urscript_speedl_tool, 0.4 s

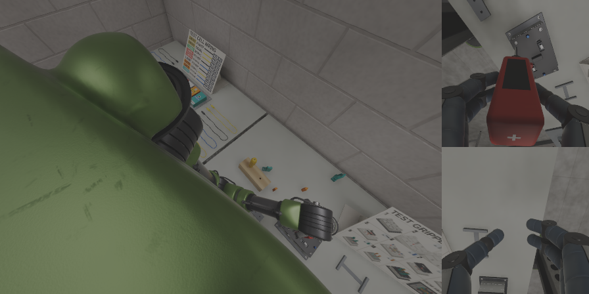R 618 710 -432, 0 100 0, -63 0 -78, 30, tips 0 -24 146, 12 23 146, -12 23 146. L 321 647 -46, 3 98 -22, 99 0 13, 36, tips 0 26 144, 12 -27 146, -12 -26 146. Base. Camera 889, 0 90 43, 100 0 0

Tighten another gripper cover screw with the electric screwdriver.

speedl(in_tool([0.000, 0.000, 0.000, 0.00, 0.00, 0.00]), a=5) # right
rq_move(193) # right
set_thumb([0.000, 0.000, 0.000]) # right
set_index([0.000, 0.000, 0.000]) # right
set_middle([0.000, 0.000, 0.000]) # right
speedl(in_tool([0.017, -0.001, 0.032, 0.00, 0.03, 0.00]), a=5) # left
rq_move(213) # left
set_thumb([0.000, 0.000, 0.000]) # left
set_index([0.000, 0.000, 0.000]) # left
set_middle([0.000, 0.000, 0.000]) # left
set_base([0.000, 0.000, 0.000])
